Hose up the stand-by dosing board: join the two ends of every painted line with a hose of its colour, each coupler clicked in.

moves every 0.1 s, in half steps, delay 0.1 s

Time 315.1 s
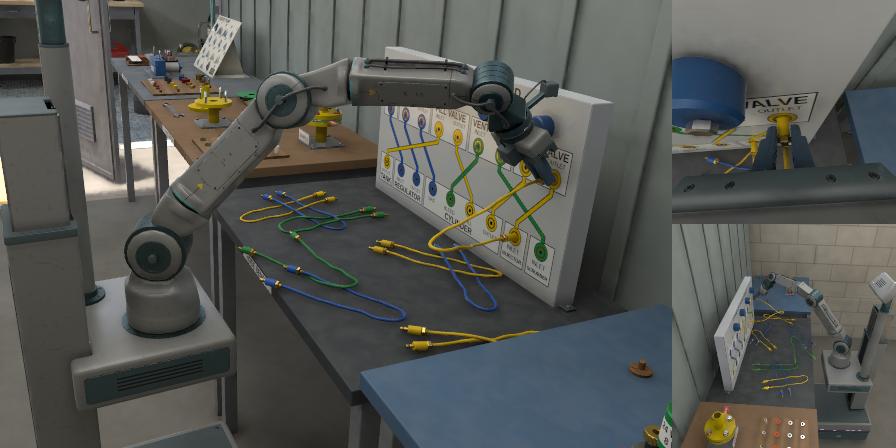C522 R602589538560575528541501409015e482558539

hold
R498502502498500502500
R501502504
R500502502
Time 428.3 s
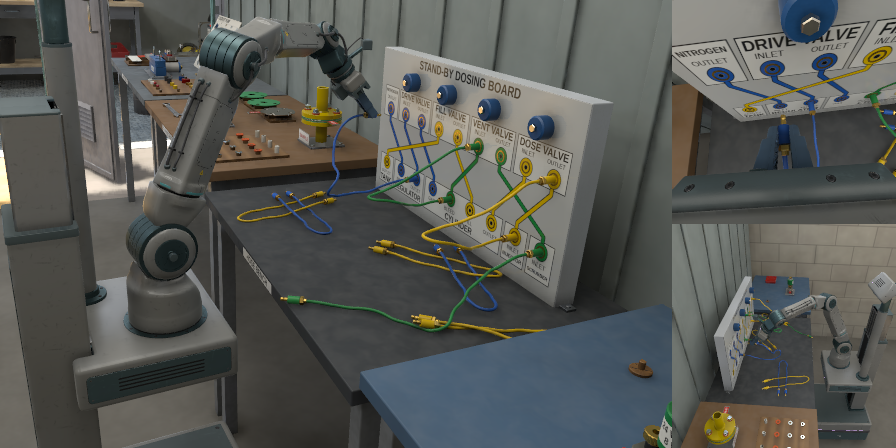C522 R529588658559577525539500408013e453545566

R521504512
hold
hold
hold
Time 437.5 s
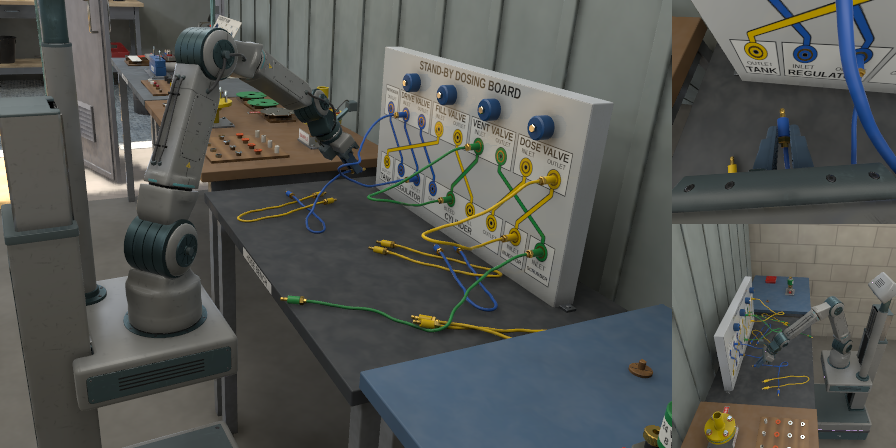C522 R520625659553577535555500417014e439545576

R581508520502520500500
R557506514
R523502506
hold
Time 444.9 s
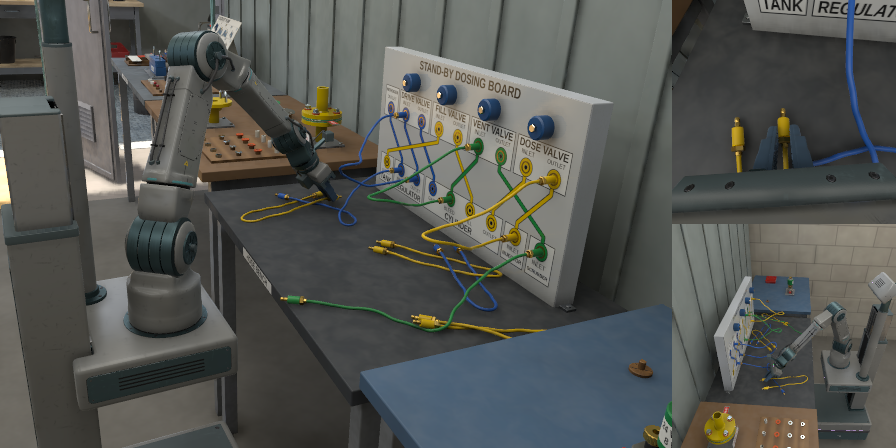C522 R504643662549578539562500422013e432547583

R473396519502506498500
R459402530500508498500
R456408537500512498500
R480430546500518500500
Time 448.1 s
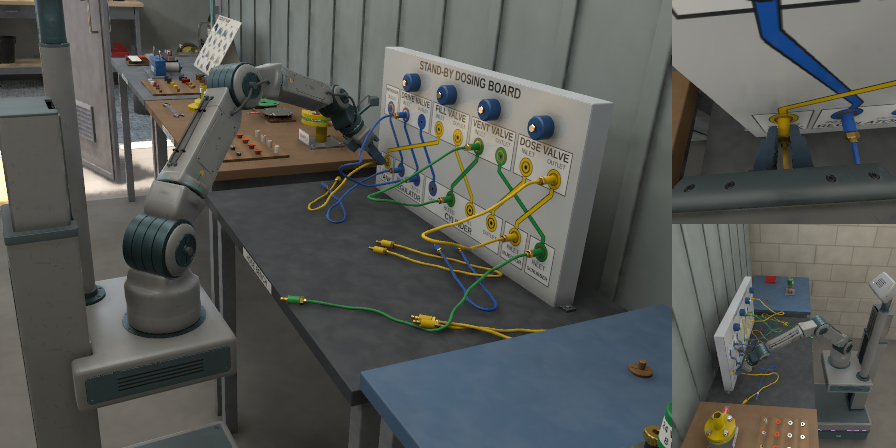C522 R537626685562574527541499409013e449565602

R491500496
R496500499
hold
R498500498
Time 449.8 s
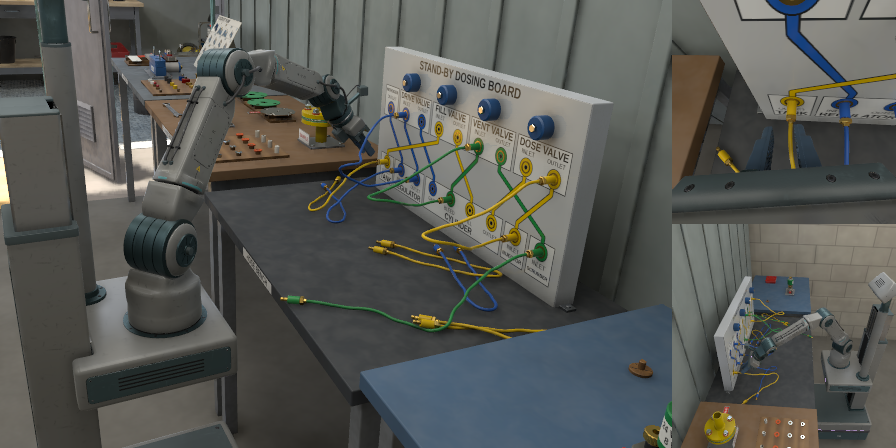C522 R526618683555575537556500417024e445555591

R453500531497458505503
R455510531495460505500
R458514524495460505500
R458520516495460505500
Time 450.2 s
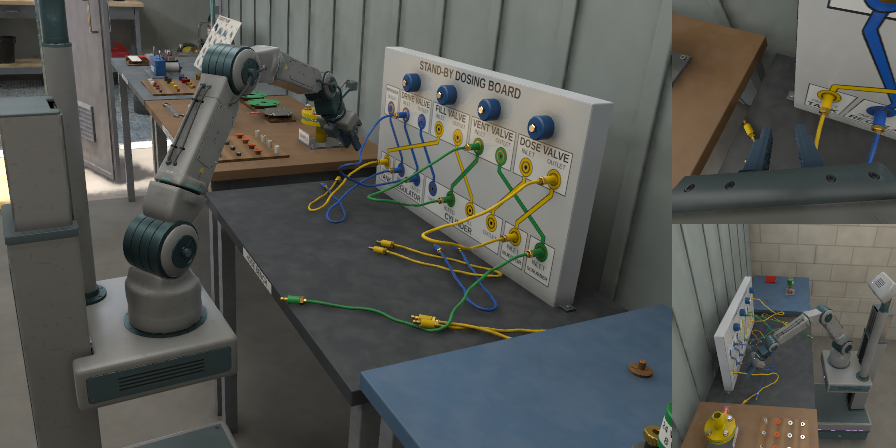C522 R516618689540578548577500436027e449553587

R461522509493460505500
R464524505493458503500
R468522504494458503500
R470520502496458503500
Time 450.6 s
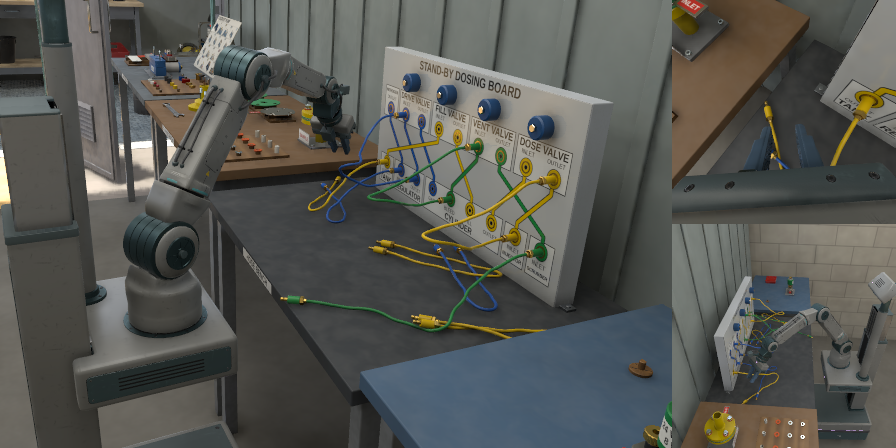C522 R508622691524581553592499460027e456554584

R470520504496460503500
R470520504496460501500
R472524505496458501500
R476532502496458501500
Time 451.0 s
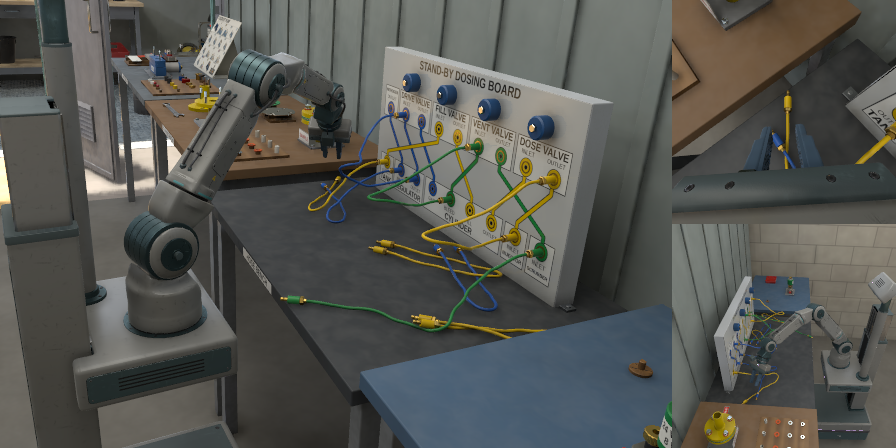C522 R502626692507583555599500487027e463557582

R482544499498458500500
R485558495498460500500
R493552495500468500500
R497528496500482500500
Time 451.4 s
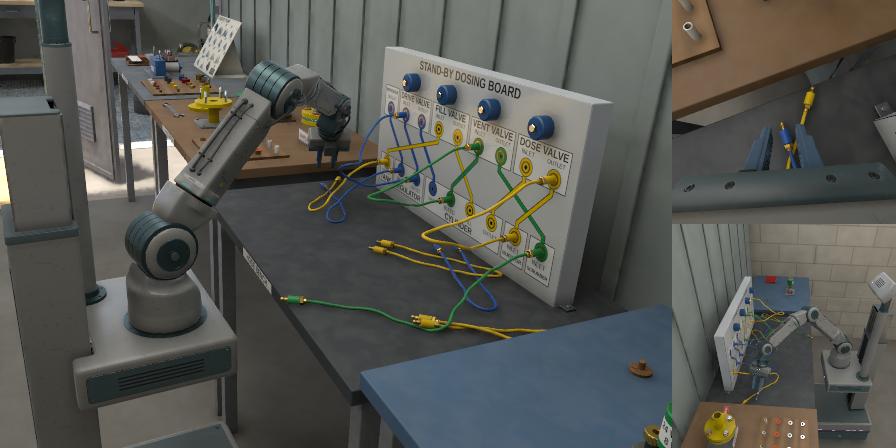C522 R498635692492584553599499516027e472563582

R498506498
hold
hold
R501520506504498501495
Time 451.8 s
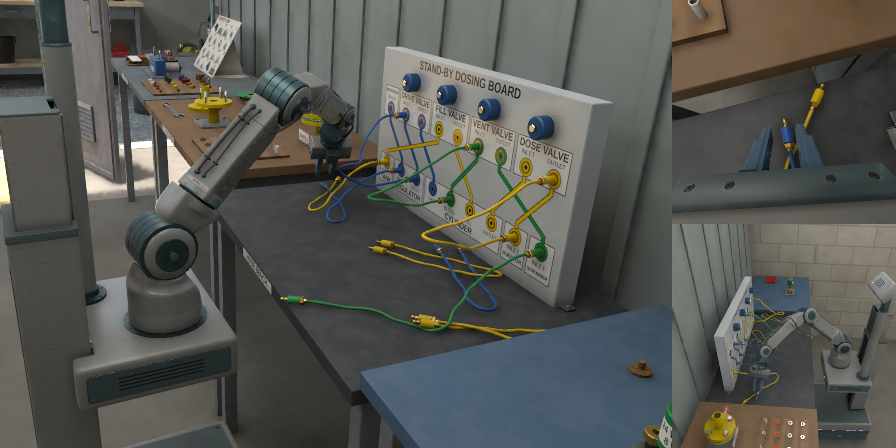C522 R498638692487584552597499524027e475565582

R500538510507496503500
R501550508507498503500
R500540502504500501525
R500526498
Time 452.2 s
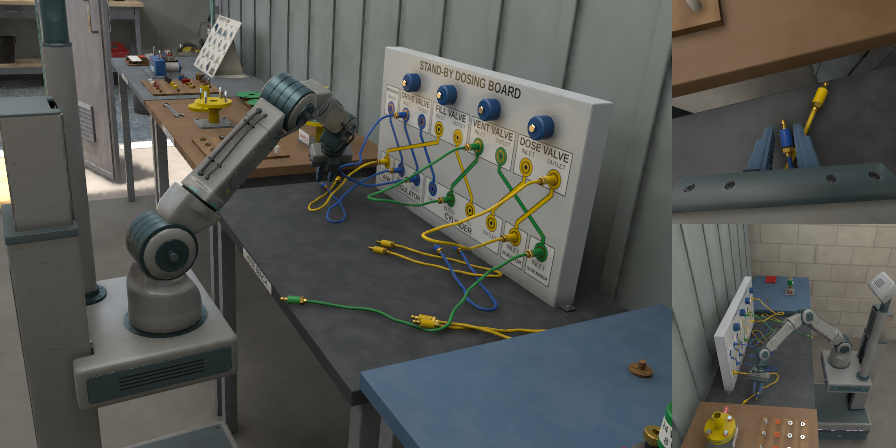C522 R498645693485582555597500526022e478568583

hold
hold
R502502498498500500474
R506504489
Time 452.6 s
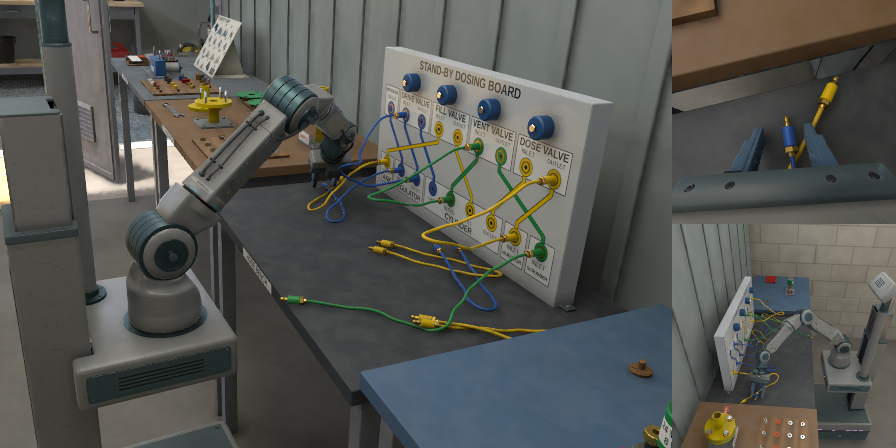C522 R498647693486582556597500526047e479569583

R509506482
R509506482
hold
hold
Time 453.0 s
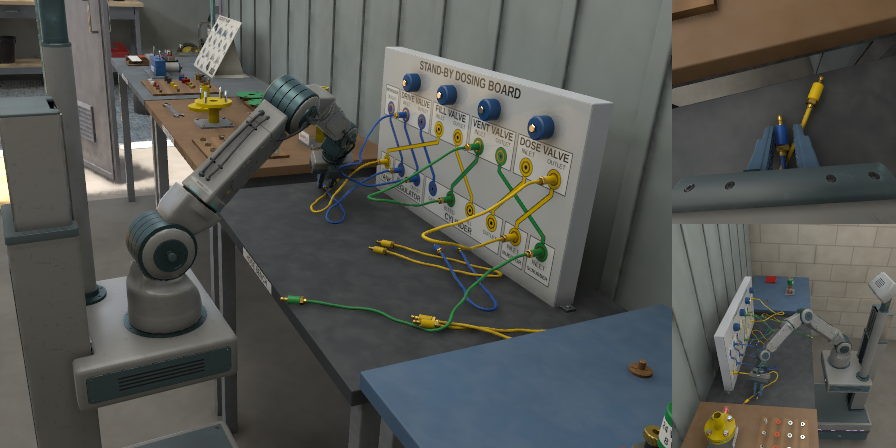C522 R499648691486582556597500526021e480568581

R502506498498500500478
hold
R502508498
hold
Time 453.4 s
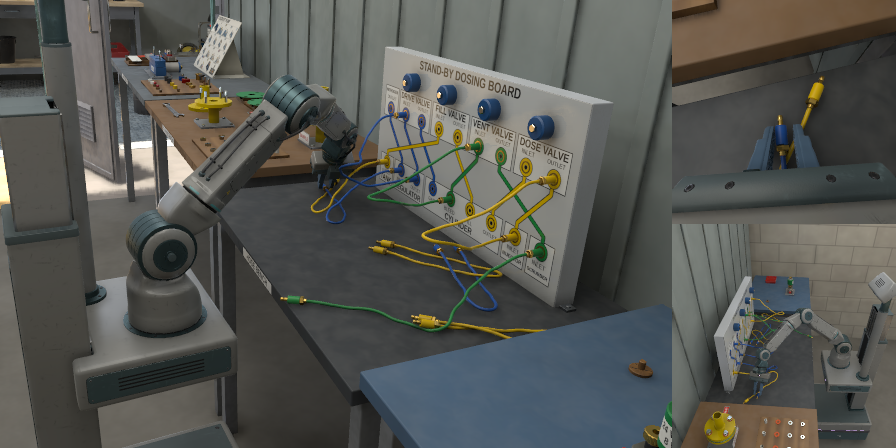C522 R499648691486582556597499526021e480568581

hold
hold
hold
hold
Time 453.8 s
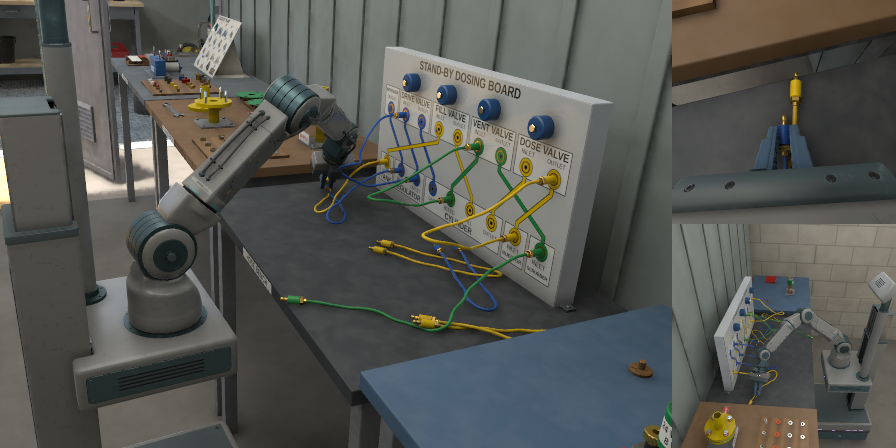C522 R499648691486582556597499526013e480568581

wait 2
R500468498498502500500
R499430496498504500500
R497402493500514500500
R495404485500526500500
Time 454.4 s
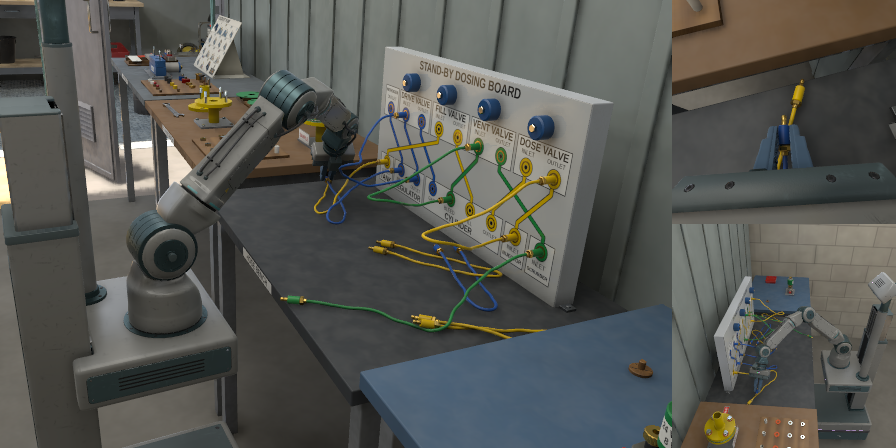C522 R499639690487582556597500524013e478566580

R494418477500534500500
R495430472500538500500
R496446470500540500500
R496450470500540500500
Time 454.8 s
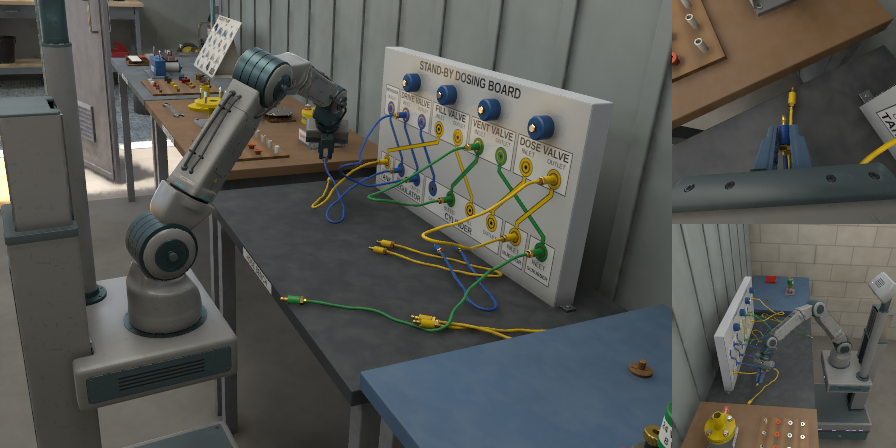C522 R498623686500582557600500500013e466554575

R499454472500538500500
R503454473500540500500
R505454475500540500500
R508454476500540500500
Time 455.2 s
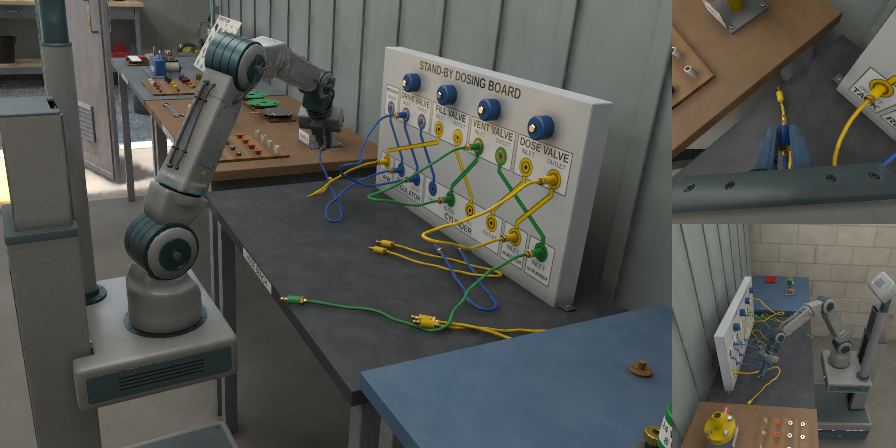C522 R498614680516582556596500473013e453547571

R515456481500540500500
R518456487500540498500
R522456488500540498500
R527458491500540500500
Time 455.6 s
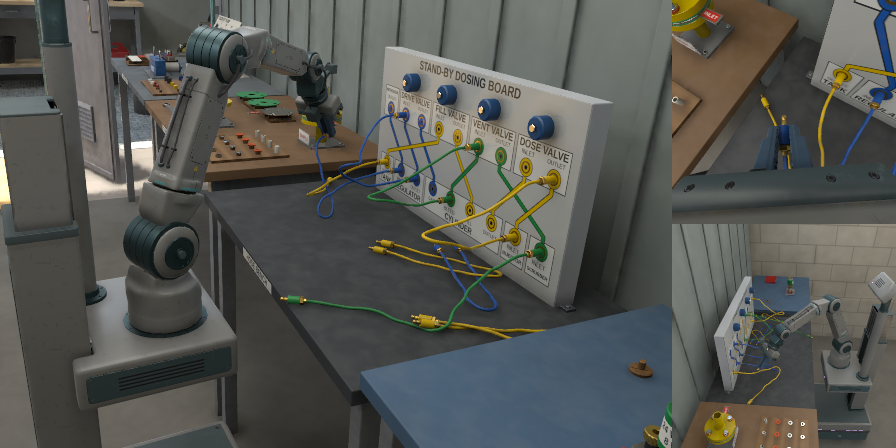C522 R501604676532581549583500445013e443543570

R533460494500538500500
R536462499500538500500
R539462503500540498500
R545464504500540498500
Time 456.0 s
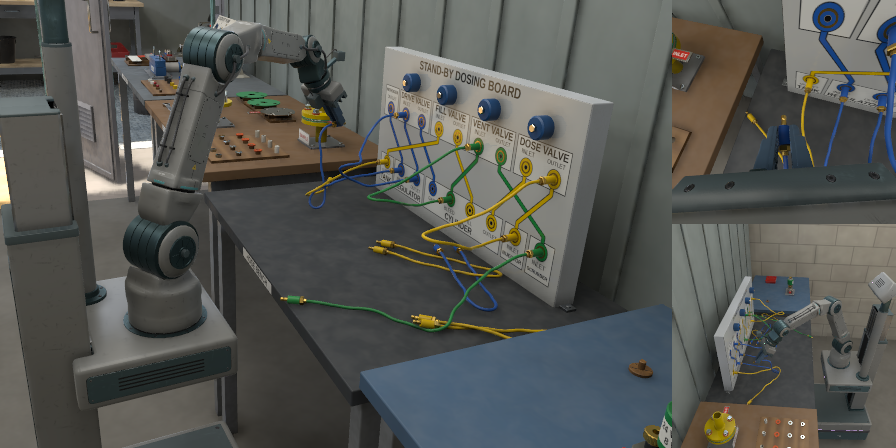C522 R507597675542581540568500427013e442544573

R554464508500540500500
R566468514500536500500
R576480525500528500500
R577490528500518498500
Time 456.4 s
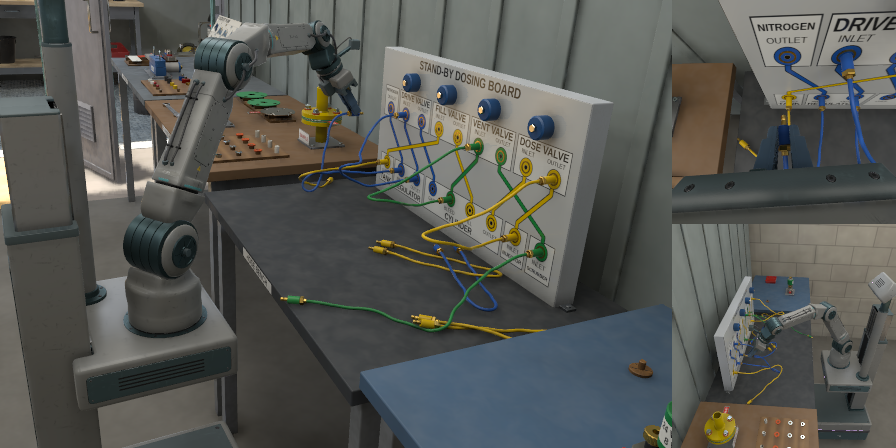C522 R521590678552581526545500411013e448553587

R554496518
R522498508
R500496500502500500500
hold
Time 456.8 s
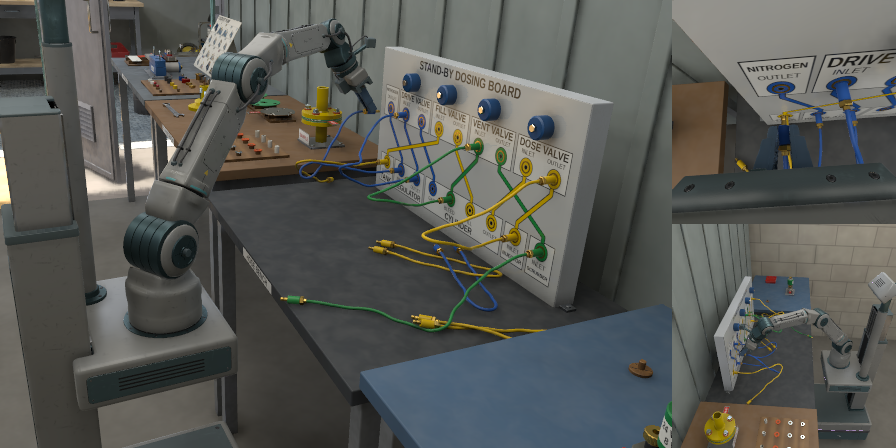C522 R528589681553581524542500409013e452558592

hold
R518496507
R534492516502498498500
R540496519502496498500
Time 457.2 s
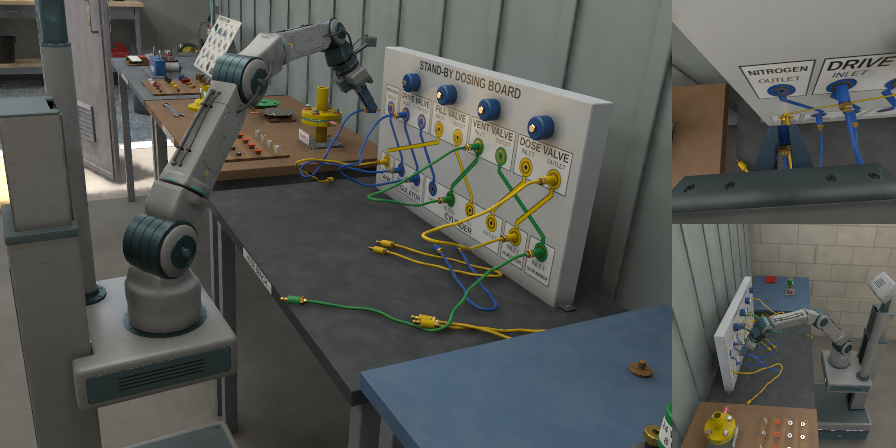C522 R529588681553581525542500409013e453559593

R531496515
R524496510
R520500510
R520500509
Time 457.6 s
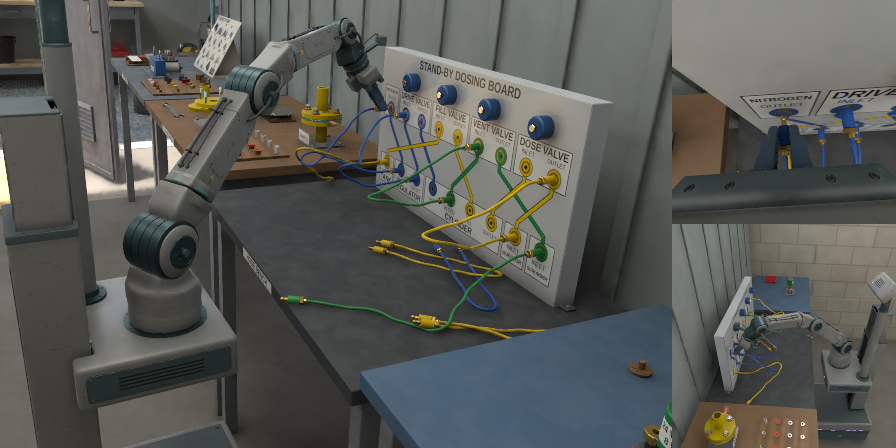C522 R536588684554580526543500410013e458565597

R520498509
R523498512
R525500512
R514500510
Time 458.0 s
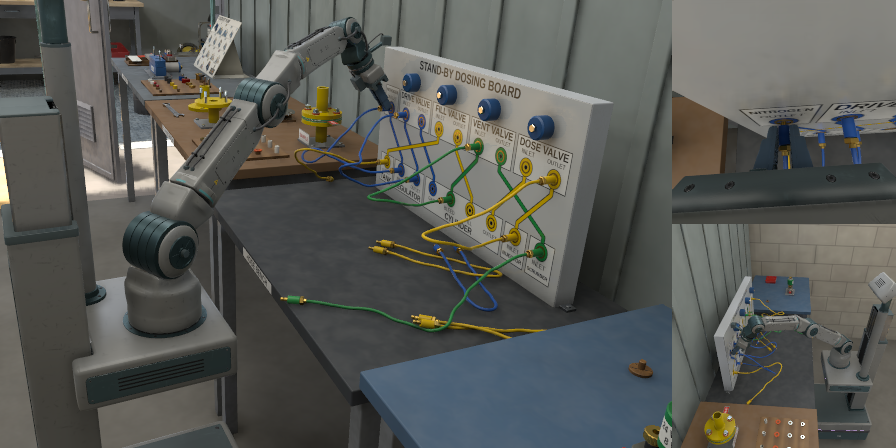C522 R538588685553581525543500410013e462572602

R507500505
R505500505
hold
hold
